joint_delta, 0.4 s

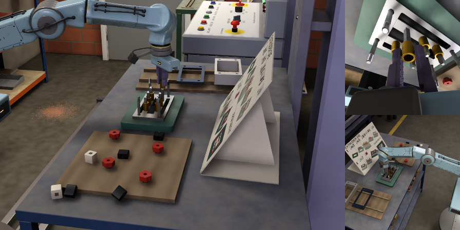R joints -11 65 6 33 -36 99 -61, 753 157 101, 0 0 -100, 70 -71 0, 16. Torso joints 503. Base. Camera 1021 -1163 615, -16 89 -43, 98 17 0

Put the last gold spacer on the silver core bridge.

R504505508552521423540484 B500500500
